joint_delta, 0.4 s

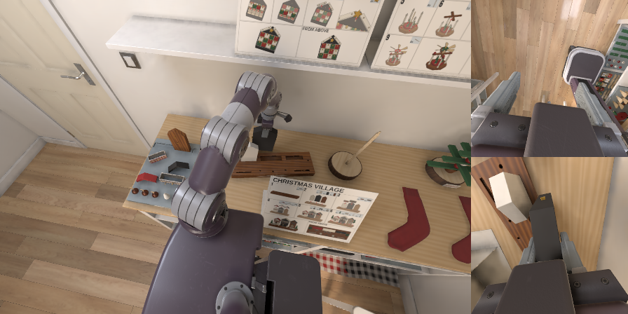R joints 107 58 14 67 1 38 -110, -88 -679 222, -1 -5 -100, 5 -100 5, 36. L joints 48 20 21 106 0 33 -48, 305 452 339, -1 0 -100, 0 -100 0, 94. Torso joints 882. Base. Head -80 59. Camera -43 -69 962, 9 -51 -86, -98 -17 0

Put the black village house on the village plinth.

R502499500500501500498494 L502499500501500499498500 B500500500
